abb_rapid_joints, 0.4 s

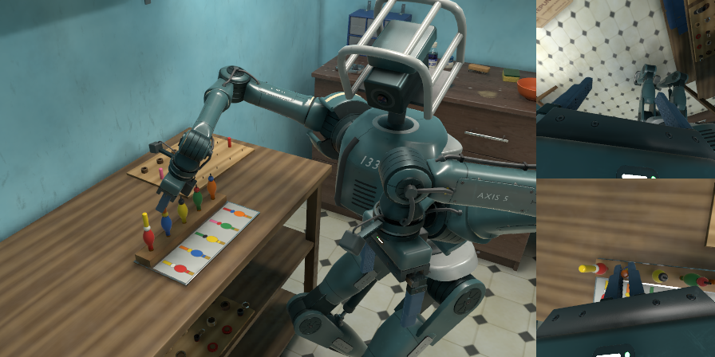R joints 111 36 -108 101 -105 84 96, 548 -200 128, 43 -26 -86, -53 -85 0, 11. L joints 25 126 1 117 133 -98 23, 270 379 281, 0 0 -100, 0 -100 0, 110. Torso joints 244. Base. Camera 611 828 822, -27 -80 -53, -94 33 -2
T_ROB_R: MoveAbsJ [110.6,36.0,-107.9,100.6,-104.9,84.2,96.4], vmax, fine, tool0;
T_ROB_R: g_MoveTo 11.0;
T_ROB_L: MoveAbsJ [24.6,126.4,1.1,117.3,133.1,-97.7,22.6], vmax, fine, tool0;
T_ROB_L: g_MoveTo 110.0;
Set_torso [243.9];
Set_base [0.0,0.0,0.0];

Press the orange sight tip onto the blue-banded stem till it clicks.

T_ROB_R: MoveAbsJ [111.0,36.0,-107.6,100.4,-104.5,84.6,96.0], vmax, fine, tool0;
T_ROB_R: g_MoveTo 0.0;
Set_base [-0.2,-0.1,0.0];
